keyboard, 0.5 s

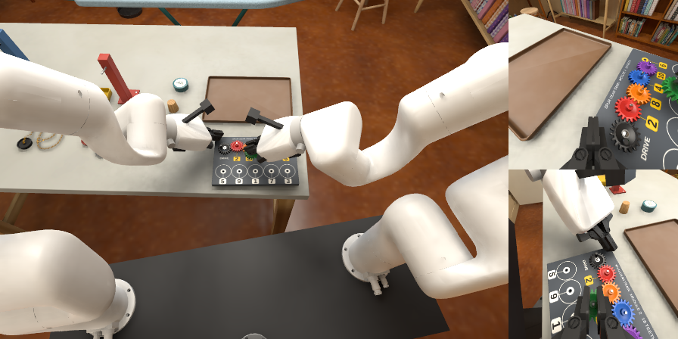R 0 600 405, -69 69 23, 31 -1 95, 9. L -115 644 476, 66 64 39, 51 0 -86, 0. Camera 689, 0 87 49, 100 0 0

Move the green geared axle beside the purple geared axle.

R> d81 f13 w36 q2 x8
